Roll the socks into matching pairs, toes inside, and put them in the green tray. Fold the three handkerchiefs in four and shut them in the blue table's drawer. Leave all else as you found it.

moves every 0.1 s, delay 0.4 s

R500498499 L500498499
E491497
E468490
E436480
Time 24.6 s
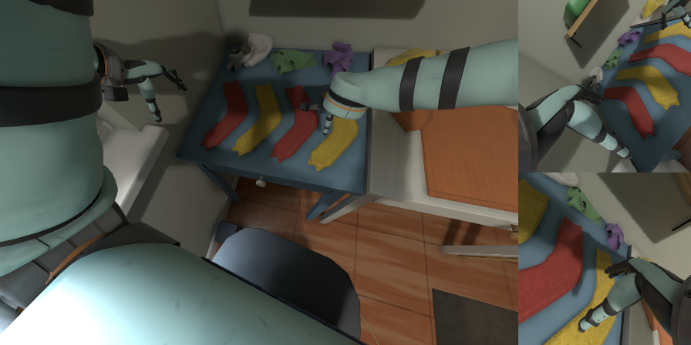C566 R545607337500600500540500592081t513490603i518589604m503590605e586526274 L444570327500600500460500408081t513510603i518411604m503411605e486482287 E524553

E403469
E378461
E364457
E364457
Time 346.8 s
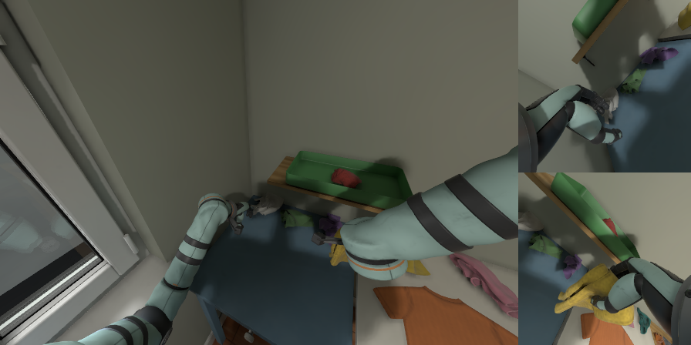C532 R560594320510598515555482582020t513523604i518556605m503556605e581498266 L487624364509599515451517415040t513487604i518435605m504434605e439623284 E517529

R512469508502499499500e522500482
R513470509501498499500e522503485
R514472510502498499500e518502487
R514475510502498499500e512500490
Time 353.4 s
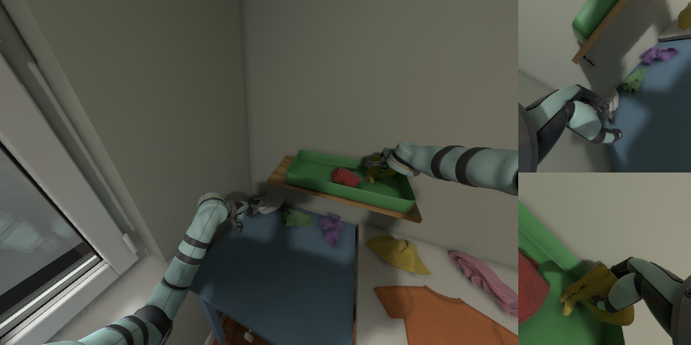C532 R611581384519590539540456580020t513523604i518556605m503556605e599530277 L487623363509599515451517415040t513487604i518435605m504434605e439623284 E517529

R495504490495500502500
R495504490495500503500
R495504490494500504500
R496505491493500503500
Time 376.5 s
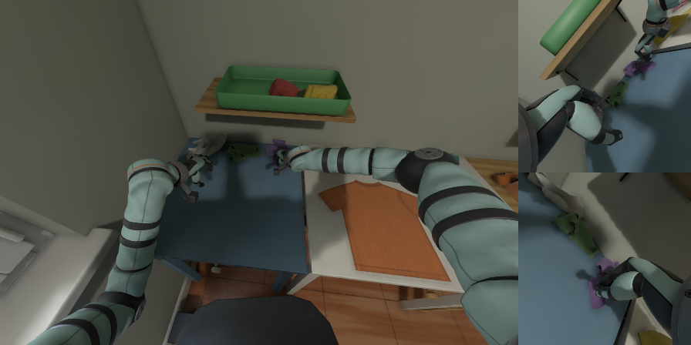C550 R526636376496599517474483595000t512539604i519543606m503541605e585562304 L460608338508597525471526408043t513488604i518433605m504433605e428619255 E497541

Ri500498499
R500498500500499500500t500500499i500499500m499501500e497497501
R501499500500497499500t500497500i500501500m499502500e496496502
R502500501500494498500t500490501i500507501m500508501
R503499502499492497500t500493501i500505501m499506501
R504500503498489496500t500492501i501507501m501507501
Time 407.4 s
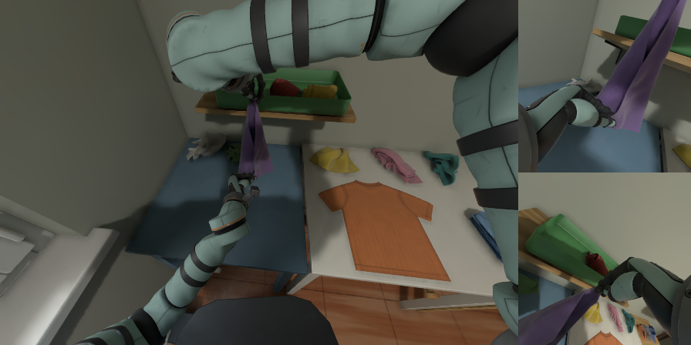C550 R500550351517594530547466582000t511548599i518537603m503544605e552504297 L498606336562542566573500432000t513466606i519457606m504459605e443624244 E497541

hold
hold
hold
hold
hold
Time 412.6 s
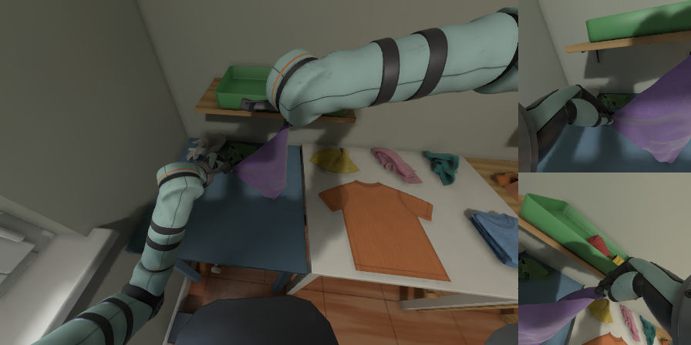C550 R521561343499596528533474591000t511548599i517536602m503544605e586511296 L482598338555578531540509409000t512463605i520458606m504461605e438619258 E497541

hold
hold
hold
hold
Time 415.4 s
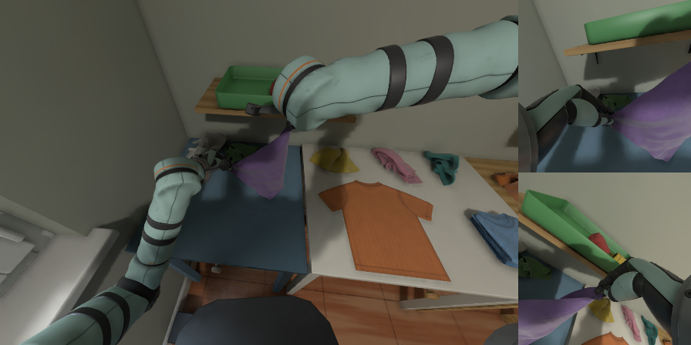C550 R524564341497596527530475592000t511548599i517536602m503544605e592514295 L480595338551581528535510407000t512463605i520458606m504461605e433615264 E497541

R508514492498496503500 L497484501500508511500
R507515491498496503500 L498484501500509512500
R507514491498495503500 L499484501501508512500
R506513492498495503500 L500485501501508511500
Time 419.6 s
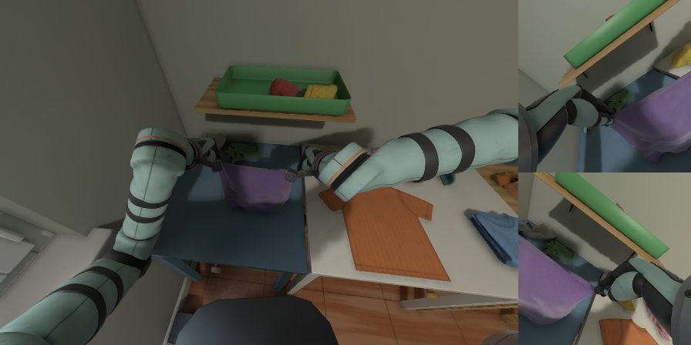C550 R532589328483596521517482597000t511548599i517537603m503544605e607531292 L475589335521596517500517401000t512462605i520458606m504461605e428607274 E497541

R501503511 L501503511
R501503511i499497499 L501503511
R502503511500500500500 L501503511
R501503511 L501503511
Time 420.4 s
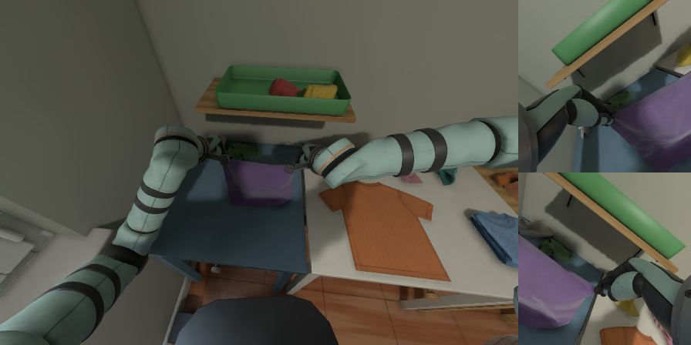C550 R533594338483596520517483597000t512548600i518537603m504543605e607535293 L476594345521596517500517401000t512462605i520458606m504461605e427605276 E497541

R502504510 L501504510
R502505509 L501505509
R501506509 L501505509
R501506509 L501506509
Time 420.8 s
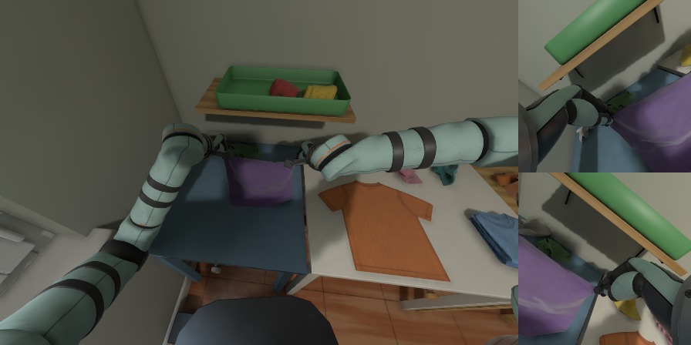C550 R533596343482596520517483597000t512548600i518537603m504543605e606536294 L477596350521596517500517401000t512462605i520458606m504461605e427604277 E497541

R501506509 L500506509
R501506509 L500506509
R501506509 L501507509
R501506508 L501507508
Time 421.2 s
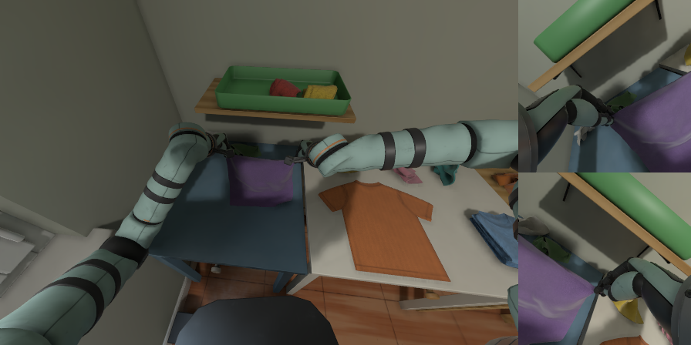C550 R534599348482596520517483597000t512548600i518537603m504543605e606539295 L478600355521596517500517401000t512462605i520458606m504461605e428603278 E497541

R501507508 L501506508
R501507509 L501506509
R501507509 L501507509
R501507510 L501508509
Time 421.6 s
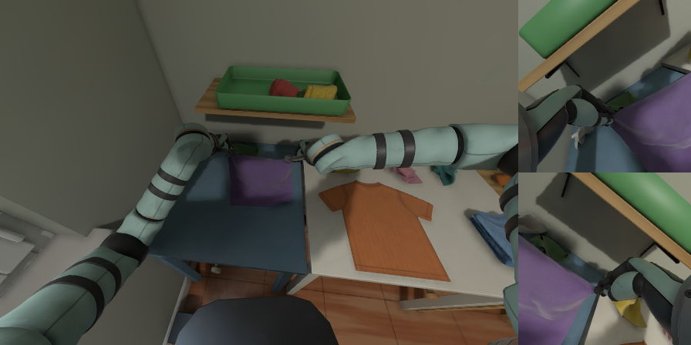C550 R535603353482596520517483597000t512548600i518537603m504543605e605541296 L478603360521596517500517401000t512462605i520458606m504461605e428602279 E497541

R501508510 L501508510
R501509510 L501509511
R501509511 L501510511
R501509511 L501509511
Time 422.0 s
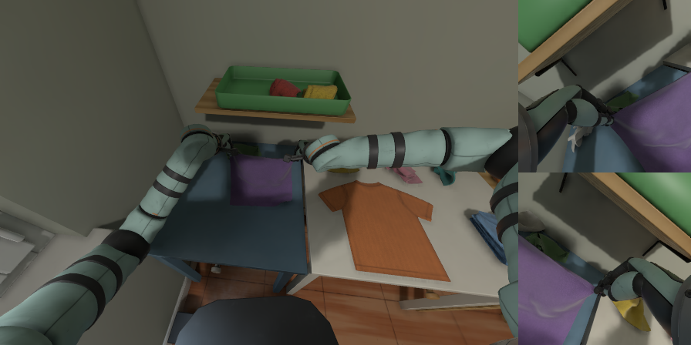C550 R535607357483596520517483597000t512548600i518537603m504543605e603544297 L479607364521596517500517401000t512462605i520458606m504461605e429601280 E497541

R501509510e492505505 L501508510
R501508509 L500507508
R501506507 L500506506
R501504504 L500504504
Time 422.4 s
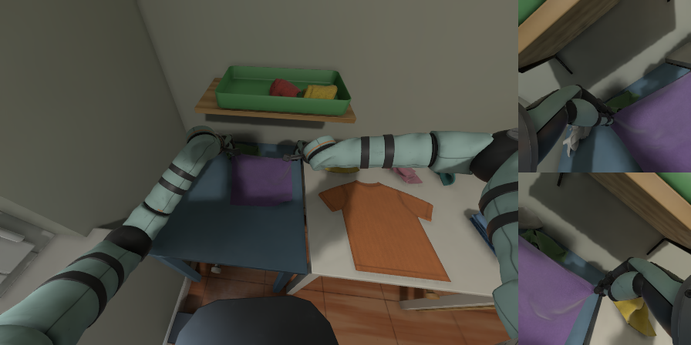C550 R536612362483596520517483597000t512548600i518537603m504543605e601547298 L479612370521596517500517401000t512462605i520458606m504461605e430600282 E497541

R500502502 L500502503
hold
hold
R500498499
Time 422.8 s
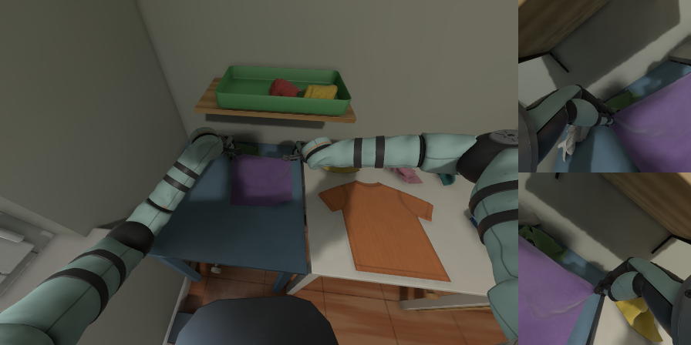C550 R536616366482596520517483597000t512548600i518537603m504543605e600549299 L480616373521596517500517401000t512462605i520458606m504461605e432599283 E497541

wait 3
R500498500501500500500 L500499500501500500500
R500499502503500499500 L500499502503500500500
R500499505504500499500 L500499505504500500500
R500499507505500499500 L501499507505500500500
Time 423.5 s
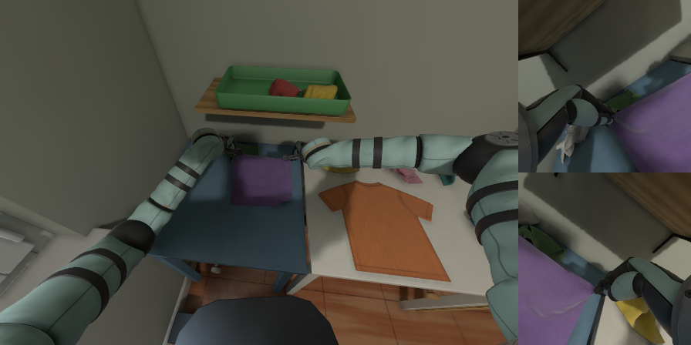C550 R536616367482596520517483597000t512548600i518537603m504543605e599549299 L480616374521596517500517401000t512462605i520458606m504461605e432599283 E497541

R501500508507500499500 L501500508507500500500
R501501509508500499500 L501501509508500500500
R501500510508500499500 L501500510508500500500
R501500510508500499500 L501500510508500500500
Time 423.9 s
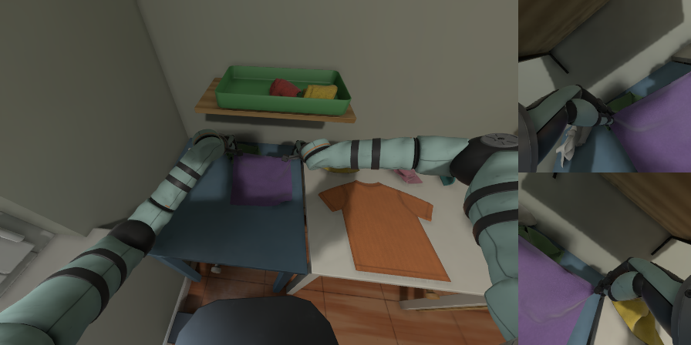C550 R537616370484595525516477596000t512548600i518537603m504543605e599551299 L480617377521595522500523403000t512462605i520458606m504461605e432598283 E497541

R501500509507500498500 L501500508507500500500
R501500507506500499500 L501500507506500500500
R500499505505500499500 L501499505505500500500
R500499503 L500499502503500500500
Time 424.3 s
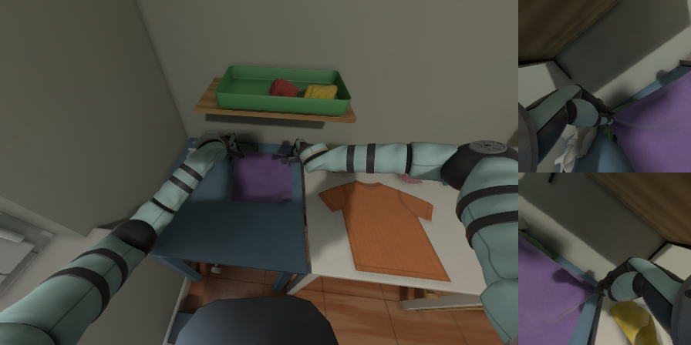C550 R537617375485592536516466593000t512548600i518537603m504543605e598555300 L481618382521592533500534406000t512462605i520458606m504461605e433599283 E497541

R500499501502500500500 L499498500502500500500
hold
hold
hold
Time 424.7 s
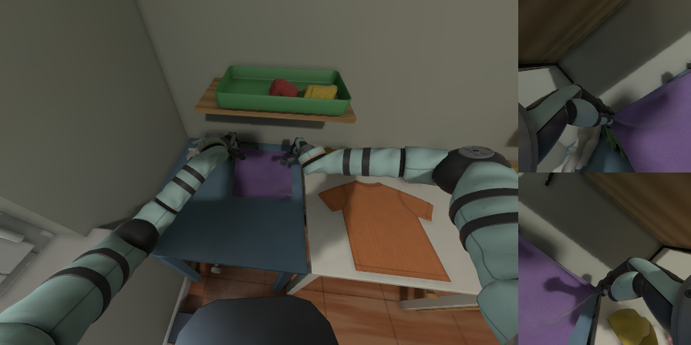C550 R537618378487590542515460590000t512548600i518537603m504543605e597558300 L481618385521590539500540408000t512462605i520458606m504461606e433599283 E497541

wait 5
R500499497 L500499496501500499500
R501501494502500500500 L500501492502501499500
R501503491503500499500e501504499 L500503488503502500500
R501504488504500499500 L501504485504503500500
R501504487504500499500 L501504484504503500500e490508489
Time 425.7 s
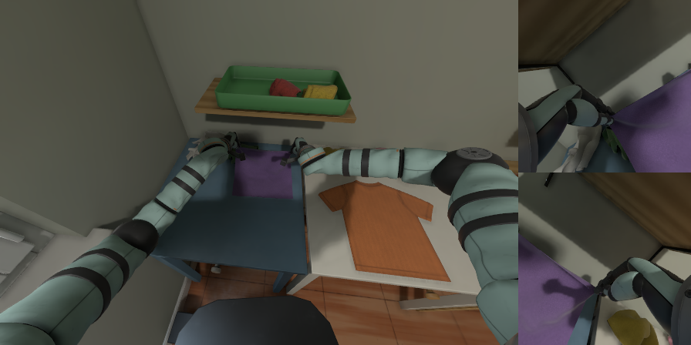C550 R538618378486589543515459590000t512548600i518537603m504543605e597558300 L481618385521589540500541409000t512462605i520458606m504461606e433599283 E497541

R500505487 L500505484503502500500
R500505488501500500500 L499506485
R499505488 L499505487
R499504489 L499505487
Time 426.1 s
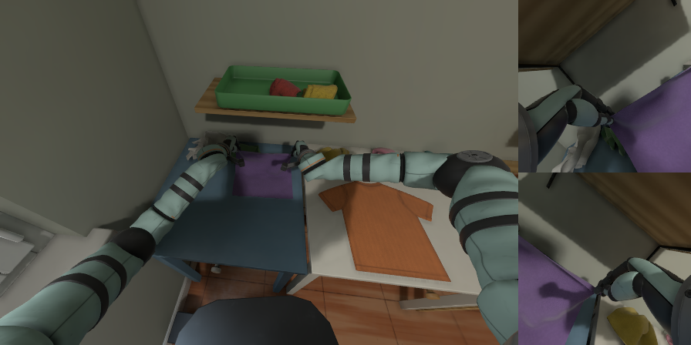C550 R538619375487587547515455588000t512548600i518537603m504543605e598560299 L482619381522587543498545411000t512462605i520458606m504461606e431603279 E497541

R499505488 L499505487
R498505487 L498505488
R498505487e500504499 L498505488
R498506488e499504499 L498505488
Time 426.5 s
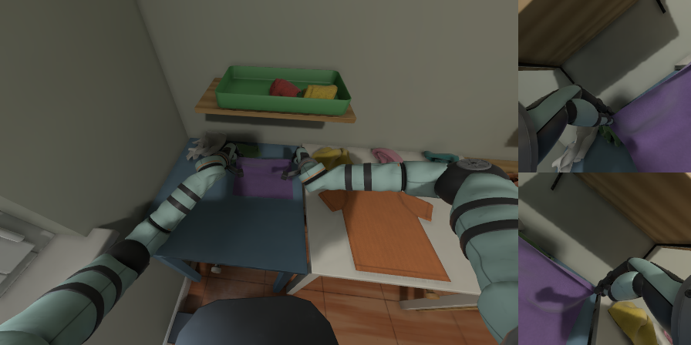C550 R538623369487586549515453587000t512548600i518537603m504543605e600564297 L482623374523586545496547412000t512462605i520458606m504461606e428608273 E497541

R498506488e500506499 L498506488
R498506487e500507498 L498506488
R498507487e500508498 L498507488
R498507487e499507498 L498507488
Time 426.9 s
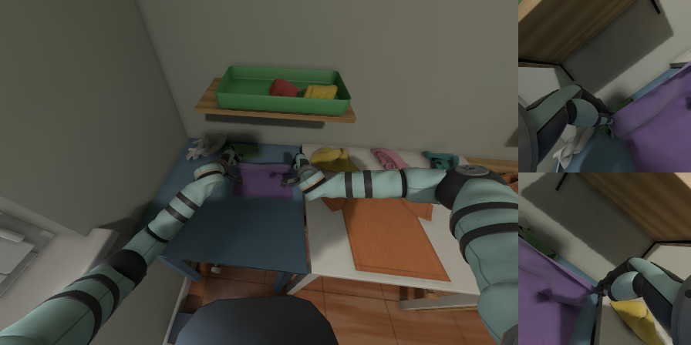C550 R538626364487586549515453587000t512548600i518537603m504543605e601566296 L481626369523586545496547412000t512462605i520458606m504461606e427611268 E497541

R498508487 L498509487
R498508487 L498509486
R498510486 L499510486
R498510487 L499510487
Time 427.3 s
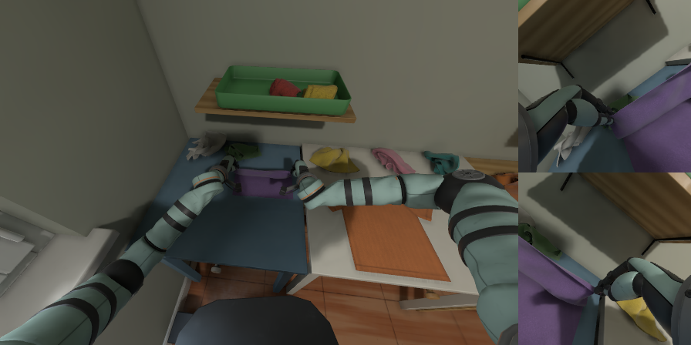C550 R537629359487586549515453587000t512548600i518537603m504543605e602569295 L480629364523586545496547412000t512462605i520458606m504461606e425613264 E497541

R499510487 L499510487
R499509488 L498508488
R499507490 L498507490
R499505493 L499505493
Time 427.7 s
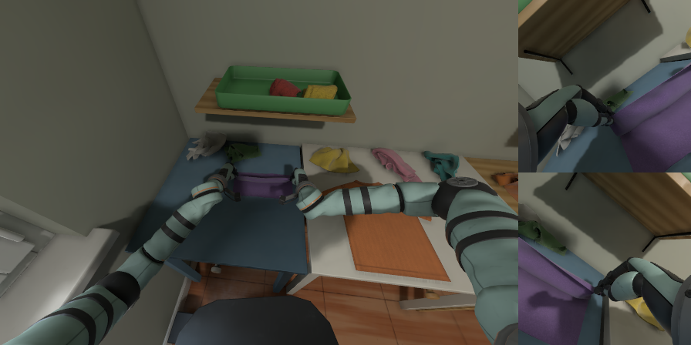C550 R536634354487586549515453587000t512548600i518537603m504543605e602573293 L480634359523586545496547412000t512462605i520458606m504461606e425616258 E497541

R499503495 L499503495
hold
hold
hold
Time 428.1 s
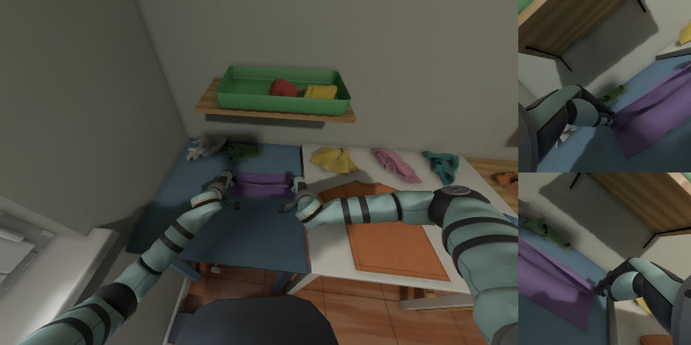C550 R536638349487586549515453587000t512548600i518537603m504543605e602577291 L479638354523586545496547412000t512462605i520458606m504461606e424618254 E497541

R500499498 L500500497
R501501496e499499501 L501501496
R502503494 L501502494
R502504493 L501504492
R502505492 L501506491
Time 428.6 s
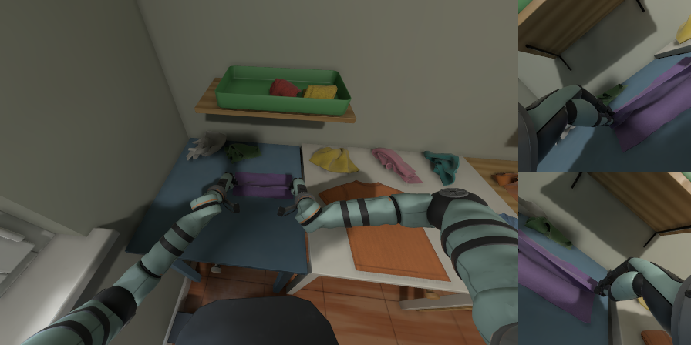C550 R536639349487586549515453587000t512548600i518537603m504543605e602578291 L479639353523586545496547412000t512462605i520458606m504461606e424619253 E497541

R502506492 L501506491
R501507493 L501507493
R500507495 L500507495
R500507497 L499507496
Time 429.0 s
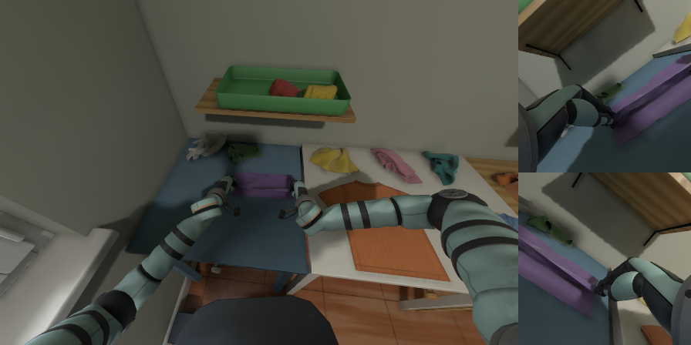C550 R536641346487586549515453587000t512548600i518537603m504543605e602579290 L480641351523586545496547412000t512462605i520458606m504461606e425620250 E497541

R500506498 L499506497
R500503498 L499503498
L500500499
hold
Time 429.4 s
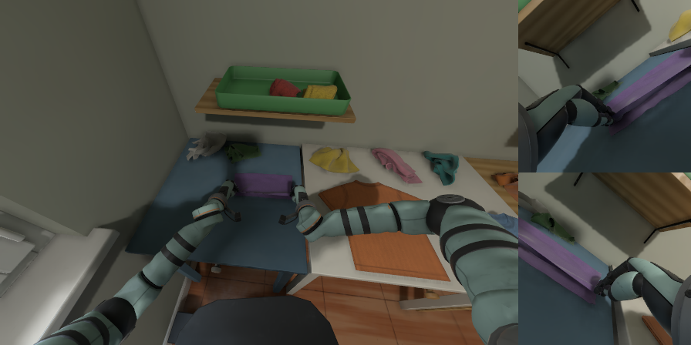C550 R537645344487586549515453587000t512548600i518537603m504543605e602581289 L480645348523586545496547412000t512462605i520458606m504461606e426621247 E497541

hold
hold
hold
hold
